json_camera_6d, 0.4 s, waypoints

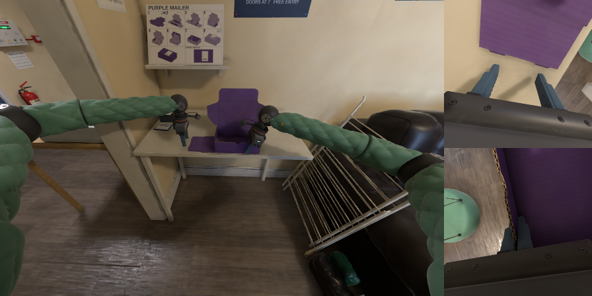R 127 14 758, -34 73 59, 4 -62 78, 3. L -204 -43 823, 1 79 62, 2 62 -79, 64. Base. Camera 500, 0 -79 -62
{"right": {"position": [0.127, 0.014, 0.758], "rotation": [-0.938, -0.295, -0.182, 0.043, -0.620, 0.784], "gripper": 0.003}, "left": {"position": [-0.204, -0.043, 0.823], "rotation": [1.000, -0.020, 0.013, 0.023, 0.618, -0.786], "gripper": 0.064}, "base": [0.000, 0.000, 0.000]}

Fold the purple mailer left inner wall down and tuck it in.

{"right": {"position": [0.127, 0.021, 0.764], "rotation": [-0.938, -0.295, -0.181, 0.043, -0.618, 0.785], "gripper": 0.000}, "left": {"position": [-0.205, -0.042, 0.824], "rotation": [1.000, -0.015, 0.018, 0.024, 0.615, -0.788], "gripper": 0.064}, "base": [0.000, 0.000, 0.000]}
